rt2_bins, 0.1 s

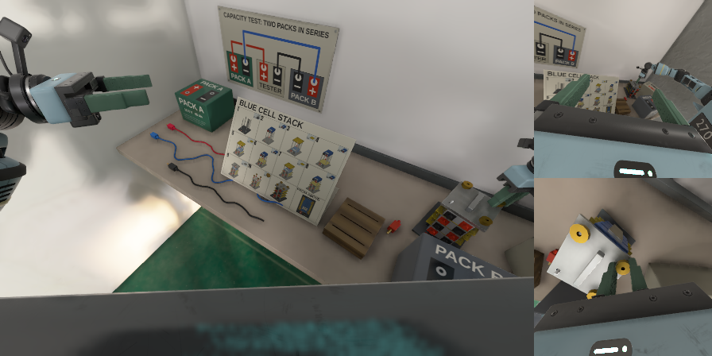R 413 -635 147, 2 0 -100, 2 -100 0, 22. L 456 192 454, 32 -94 -7, -92 -33 23, 110. Base. Camera 95 -3 636, 66 -2 -76, -4 -100 0

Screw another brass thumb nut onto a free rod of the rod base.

0 128 128 128 128 128 127 178 128 128 128 128 128 128 0 128 128 128
